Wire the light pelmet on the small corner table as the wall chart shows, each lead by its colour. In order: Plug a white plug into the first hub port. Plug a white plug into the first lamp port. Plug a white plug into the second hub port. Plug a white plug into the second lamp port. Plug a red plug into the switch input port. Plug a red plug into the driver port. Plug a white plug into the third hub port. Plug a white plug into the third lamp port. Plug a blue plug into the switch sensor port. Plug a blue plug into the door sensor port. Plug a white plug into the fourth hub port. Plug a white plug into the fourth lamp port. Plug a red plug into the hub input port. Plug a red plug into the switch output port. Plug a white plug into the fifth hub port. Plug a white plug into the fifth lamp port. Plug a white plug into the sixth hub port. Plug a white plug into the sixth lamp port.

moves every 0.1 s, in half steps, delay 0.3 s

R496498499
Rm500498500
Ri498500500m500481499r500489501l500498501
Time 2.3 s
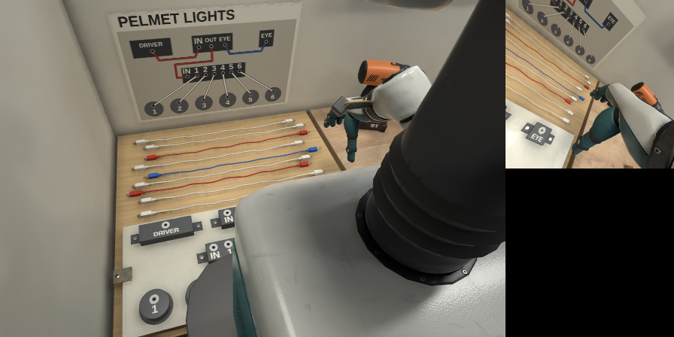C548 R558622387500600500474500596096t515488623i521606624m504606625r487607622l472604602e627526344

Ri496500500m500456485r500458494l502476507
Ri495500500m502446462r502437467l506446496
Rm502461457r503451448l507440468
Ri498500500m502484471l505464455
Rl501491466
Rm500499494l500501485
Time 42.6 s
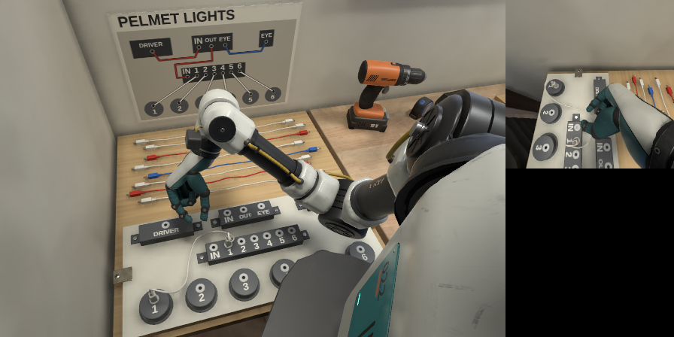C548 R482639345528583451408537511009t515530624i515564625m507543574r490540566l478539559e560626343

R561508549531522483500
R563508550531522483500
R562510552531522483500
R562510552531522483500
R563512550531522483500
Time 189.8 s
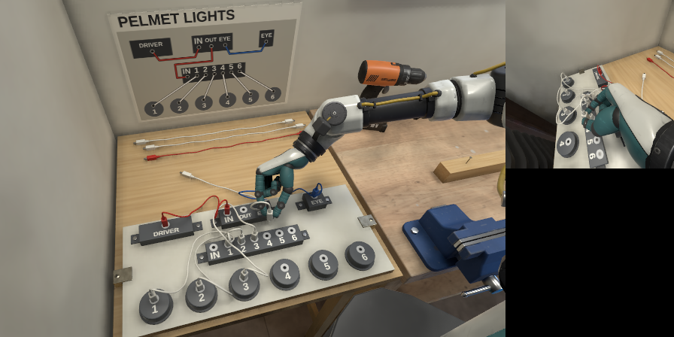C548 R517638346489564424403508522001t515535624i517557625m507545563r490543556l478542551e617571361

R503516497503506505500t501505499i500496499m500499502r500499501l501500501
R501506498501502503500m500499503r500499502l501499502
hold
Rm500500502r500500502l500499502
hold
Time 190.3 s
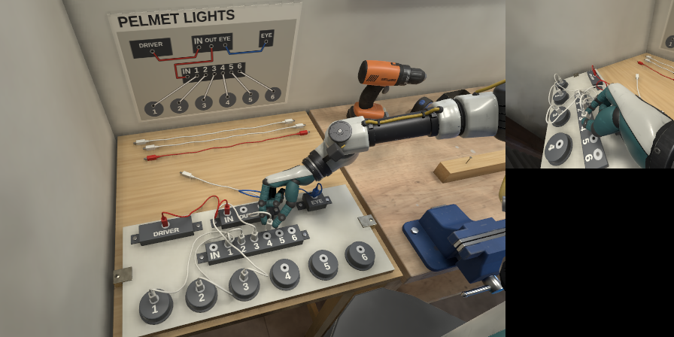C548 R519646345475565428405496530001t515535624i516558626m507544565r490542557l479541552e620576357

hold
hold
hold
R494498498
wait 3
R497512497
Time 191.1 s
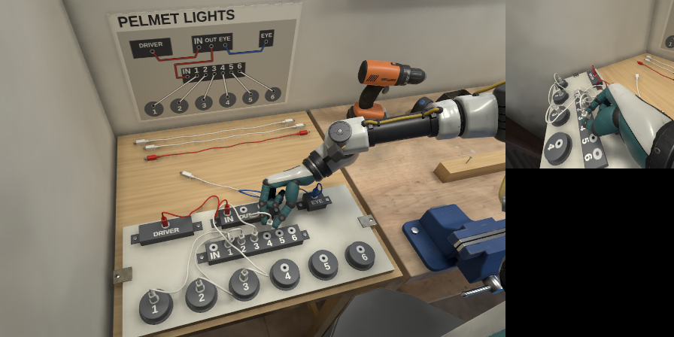C548 R518646346475564428405496530001t515535624i516558626m507544566r490542559l478540554e620576357

R499524497
R499528497
R499522497
R497516497
R496510499
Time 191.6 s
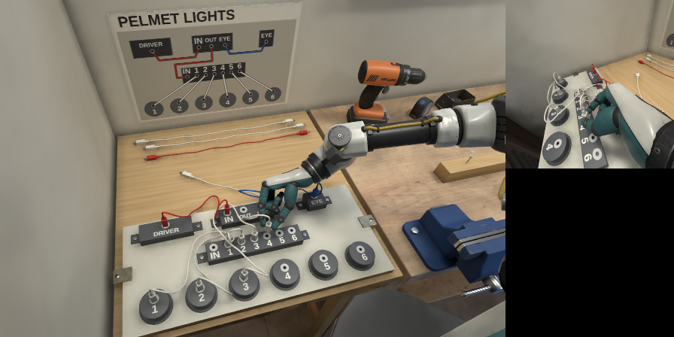C548 R518649345475564428405496530001t515535624i516558626m507544566r490542559l478540554e621582354

R498504499
R499502497t500505498i501494498
Rt499506498i501493498
Rt499507497i501492497m500500499r500500499l500501499
Rt500509497i502491497m500500498r500500498l500501498
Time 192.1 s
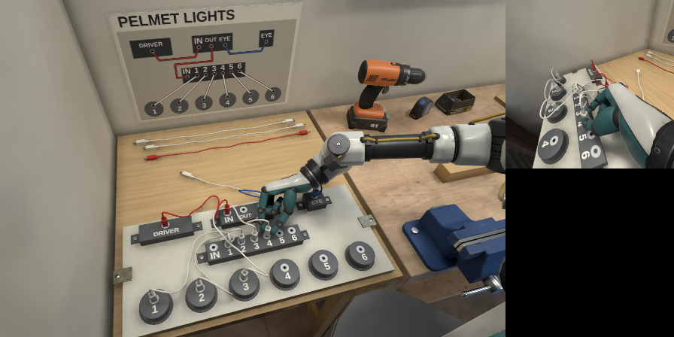C548 R518653345475564428405496530001t516535624i516558626m507544566r490542559l478540554e621589350

Rt501516495i503484494
Rt502525490i504475489
R498500499t503528487i505473486m500500499
R498502499t503528487i504472486r499501499
Rm500501499l500501499
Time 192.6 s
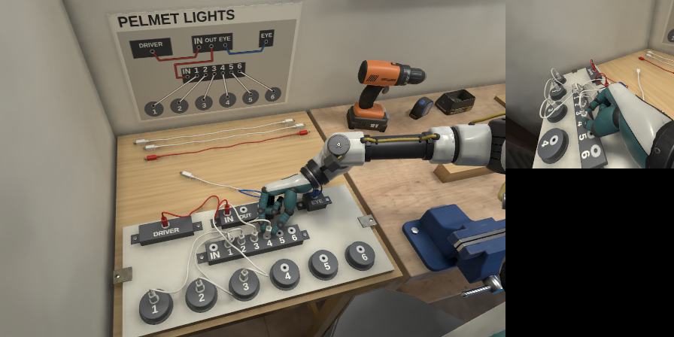C548 R518653345475564428405496530001t515535624i517557625m507544565r490542558l478541552e622589350

R499504497r500501499
R499504497
hold
hold
R496506499
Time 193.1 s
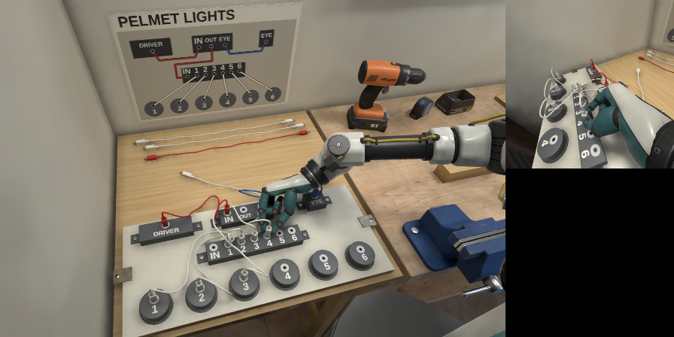C548 R518653345475564428405496530000t515536623i517556626m507545564r490543557l478542551e622589350

R496510499
R497514497
R499514497
R501514498
R501514498
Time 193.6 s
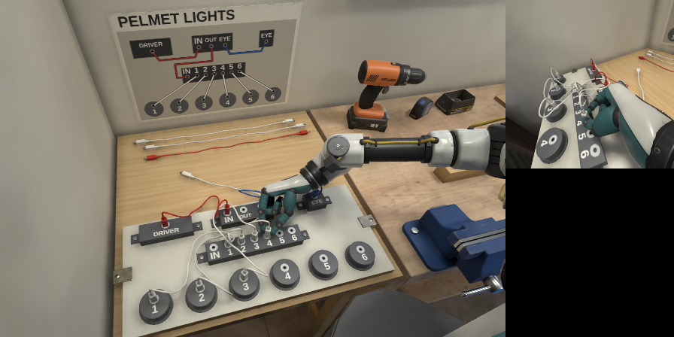C548 R518654345475564428405496530000t516536623i517557626m507545563r490543556l478542551e621591349

Rt503527488i505470485m500500499
hold
hold
R499504497t502524490i505473487m500499501l501499501
R499500497t500512496i502486494m500498503r500498504l501498503
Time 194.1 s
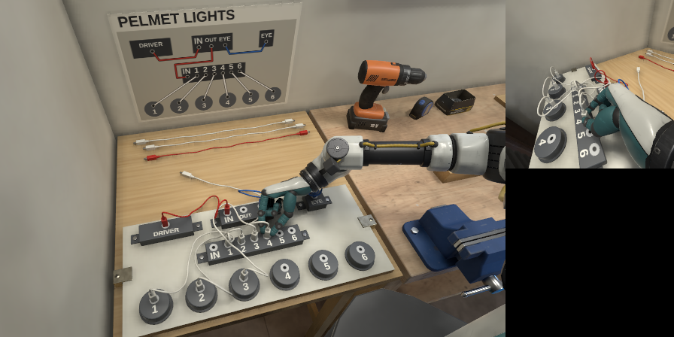C548 R518655345475564428405496530000t516537623i517557626m507545563r490543556l478542551e621593348

R499498496t500498500i500501499m499500506r500496505l501498506
R499496496t499493501i499507500m499499506r500499504l501498507
Rt500492501i499507500r500500503
Ri499506500m500500502r500500502l500500502
Rt500498500i499502500m500500502r500500502l500500501
Rm500500502r500500502
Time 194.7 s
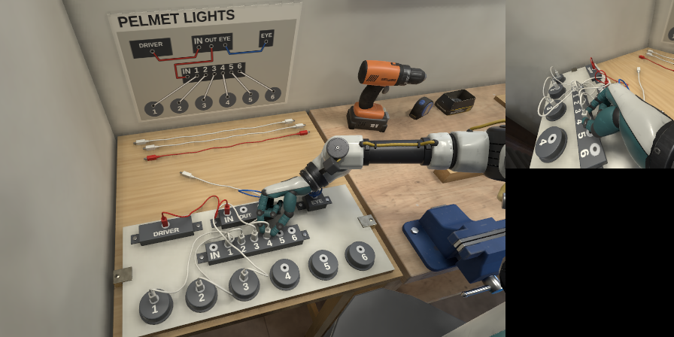C548 R518655345475565428405496530003t515534624i516560625m506544568r490540561l479539557e622592348

Rt500501500i500499500m500500502r500500502
R501490504m500500502r500500502
R503476516m500500502
R507456530502494501500m500500502
R510436539505486504500
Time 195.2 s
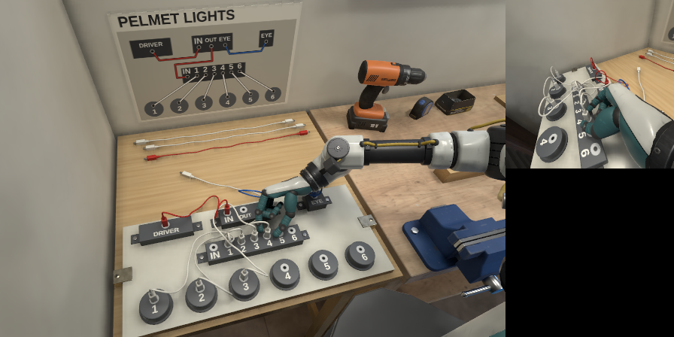C548 R518655345475564428405496530010t515529624i515565625m506543572r490540565l479539559e622591348

R509430543513478506500
R501436540519474513500
R494452536524472516500
R489466539527474520500
R485476539529476520500
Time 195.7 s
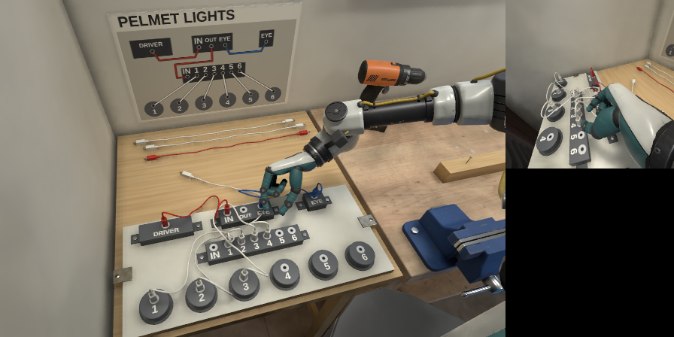C548 R521641355481569430402490517009t515530624i515565625m506543574r490541566l479539559e617569361

R479484537529480520500
R475490536529480520500
R470496534529480520500
R466500533531480521500
R462504532531480521500
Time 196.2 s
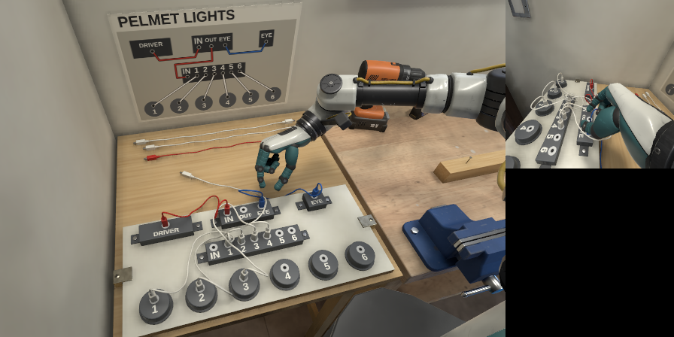C548 R518636364481581444404474495009t515530624i515565625m506543574r490541566l479539559e615574361

R459506528532480519500
R455510527532482519500
R454514525532482519500
R450516523532480519500
R448516523532480517500
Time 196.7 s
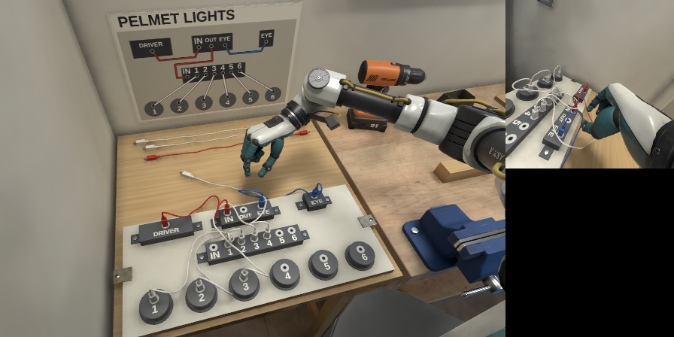C548 R508638374474590464414462467009t515530624i515565625m506543574r490541566l479539559e604594356

R446516522532480517500
R444518522534480518500
R442518521534480518500
R445516520532480517500
R445516520533480515500
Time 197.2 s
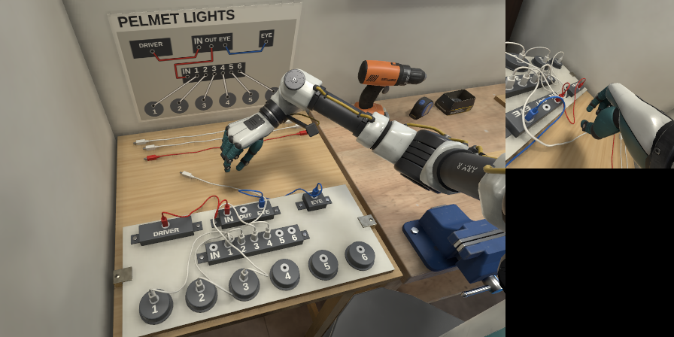C548 R494643382464592484428462442009t515530624i515565625m506543574r490541566l479539559e586606352

R446518518533480515500
R446518518535480516500
R450516517535480516500
R453516516533478515500
R458516513534478513500
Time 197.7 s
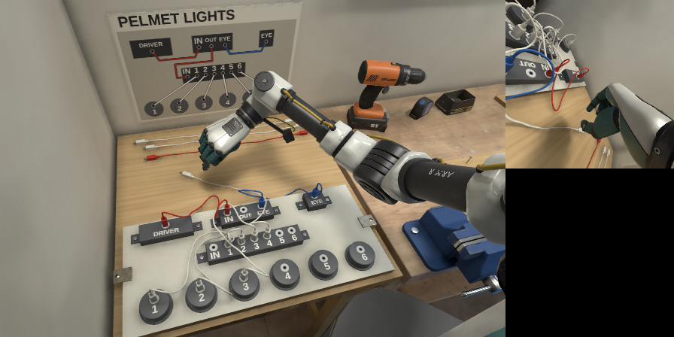C548 R481648387454589500443470423009t515530624i515565625m506543574r490541566l479539559e571609350

R465516510530480512500
R474514508526484511500
R484510505522486509500
R489506503517490506500
R496502501509494503500
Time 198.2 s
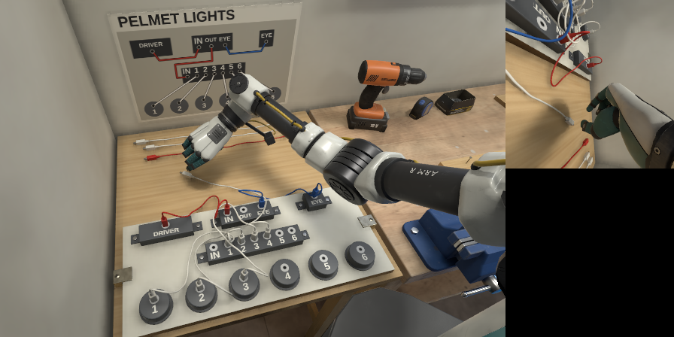C548 R469653392441580515462489408009t515530624i515565625m506543574r490541566l479539559e554607348

R498500499
hold
hold
hold
hold
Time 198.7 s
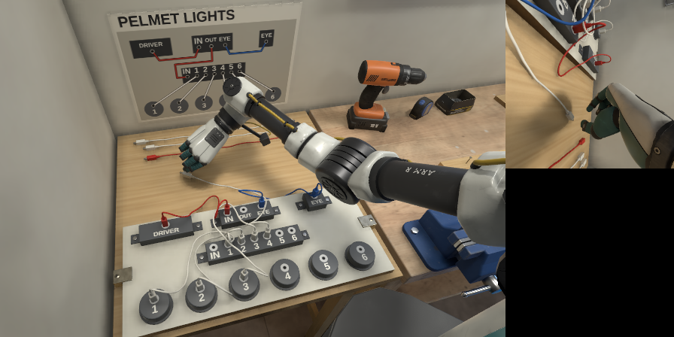C548 R468655393438576518467495406009t515530624i515565625m506543574r490541566l479539559e552606347

hold
R504494495
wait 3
R498512499
R496530501
R494544500
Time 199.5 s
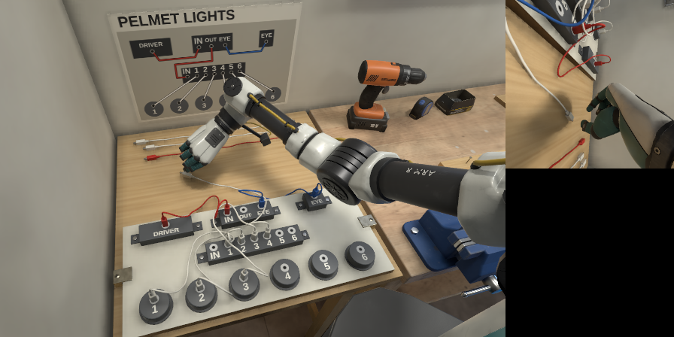C548 R468654393438576518467495406009t515530624i515565625m506543574r490541566l479539559e552607347

R494544500
R498534499502500501500
R501520496
hold
R501498496
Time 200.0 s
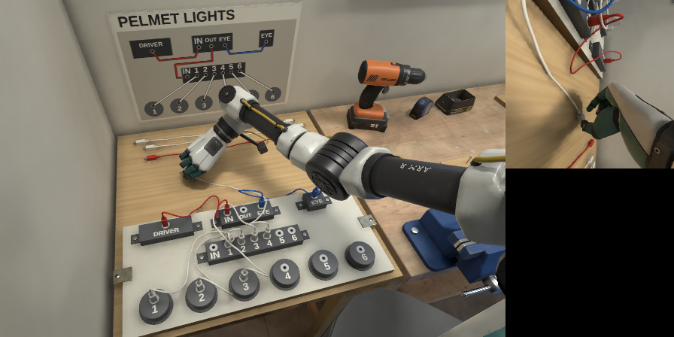C548 R466663394438576517467495406009t515530624i515565625m506543574r490541566l479539559e547603347

hold
hold
hold
R501496496t500505500i501495500
R499498496
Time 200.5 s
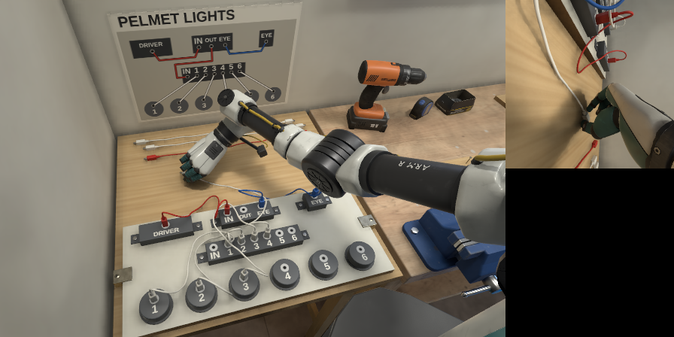C548 R466666394438576518467495406009t515530624i515565625m506543574r490541566l479539559e544602347

Rt500505500i500495500
R501498496t500504500i500495500
Rt501505500i501495500
Rt501502499i500497499
Rt502506498i501493497m500500498r500500499l500500499
Rt503511496i502489495m500500497r500500497l501500497
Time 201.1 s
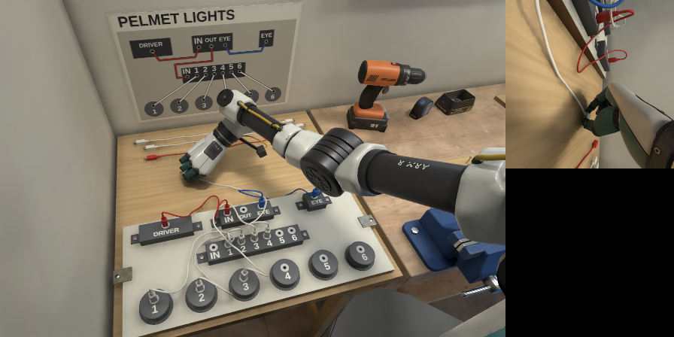C548 R466666394438576518467495406002t514535625i516559626m506543574r490541566l479539559e544601348

Rt502508497i501493497m500500497
Rt502509497i501493498m500500497r500500497l501501497
Rt502505499i500496499m500500497r500500497
R501484496m500500497l500500498
R499464496499502497500m500500497r500501498l500501498
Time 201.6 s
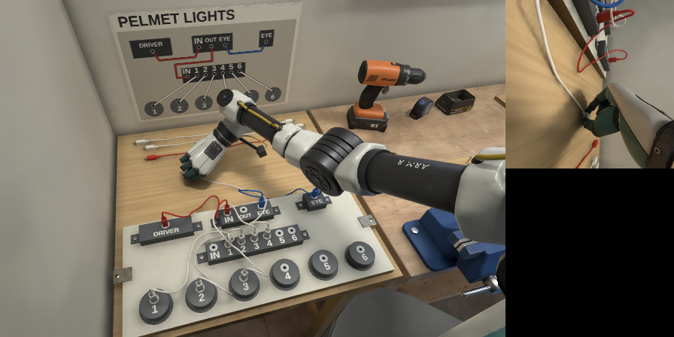C548 R466666394438576518467495406001t514535624i516557625m506544571r490540563l479539557e543601348

R502434494491506495500i501496499
R506404487484510491500
R516390476477512486500
R530390461474512483500t501506498i501494498m500500499
R539402447472510482500t501507498i501493498r499501499l500500499
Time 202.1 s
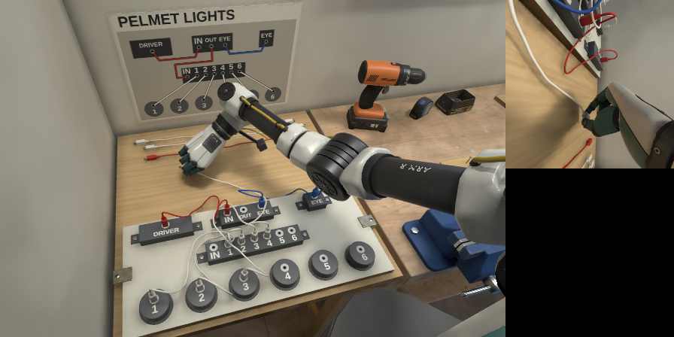C548 R467655393441579516464491407001t515535624i516558625m506544567r491541559l479541554e549605347

R544408439472508482500t501508497i501492497m500501498r499501498
R547414434472508482500t501509497i501491497m500501497l500501498
R549416430472508482500t501510497i501490497r500501498
R549418428472508482500t501511497m500500498r500501498
R549420428472508482500t502511497l500500499
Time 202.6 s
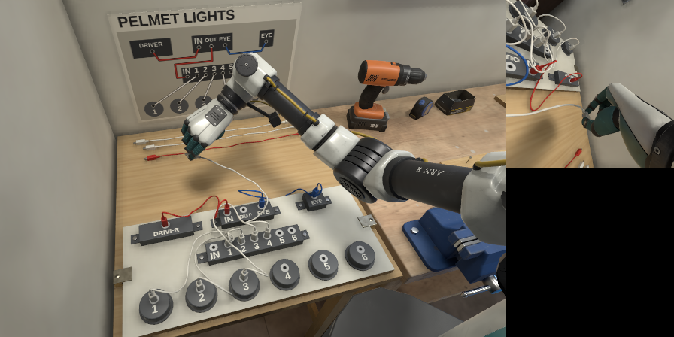C548 R475634382453588504454479414001t515535624i516558625m507545565r490542558l479541553e561608349

R550422426473508480500i502490496
R549424423473508480500
R547426423473508479500
R549428422472508478500
R550430420470508475500
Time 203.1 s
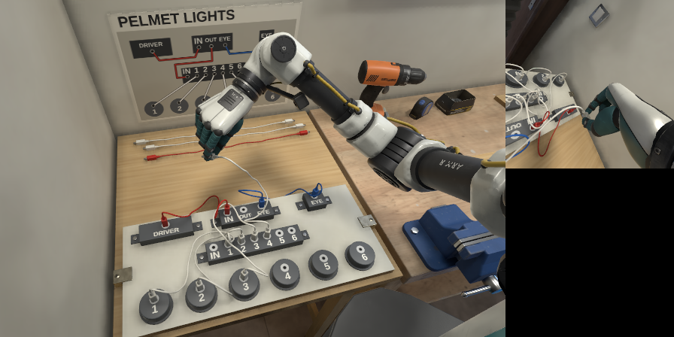C548 R488615364468594486444469423001t515535624i516557625m507545563r490543556l478542551e578605354

R548436419470508475500
R547444421471510473500
R545452422471510473500
R543468428472512472500
R539492439472512472500
